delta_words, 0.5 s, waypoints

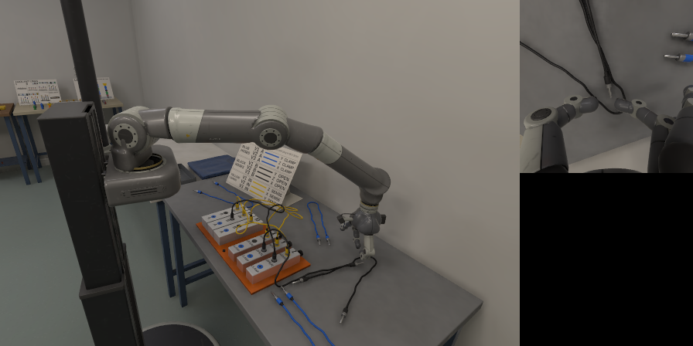R 381 685 859, 0 100 0, -2 0 100, 25, tips 0 -25 158, 30 125 157, 0 23 160, -30 125 157. Base. Camera 1619, 1 41 91, 100 -3 0

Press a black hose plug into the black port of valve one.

R right 5 down 15 away 3 tipaway 1 ccw 4 open 1t500500500m500500500r500500500 B500500500
